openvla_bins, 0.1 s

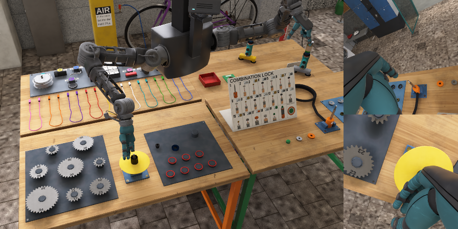R -208 185 1494, 10 88 -47, 3 47 88, 14, tips 14 32 124, 23 61 126, 6 61 125, -10 40 66. L 659 -381 1709, -1 77 64, -75 -43 50, 72, tips 15 12 123, 15 -106 124, 6 -44 74, -10 -40 66. Base. Camera 1303, 2 -76 -65

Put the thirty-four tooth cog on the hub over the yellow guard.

110 134 130 131 137 136 38 128 128 128 128 128 128 128 128 128 128 128 128 128 128 128 128 128 128 191 128 128 128 128 128 128 128 128 128 128 128 128 128 128 128
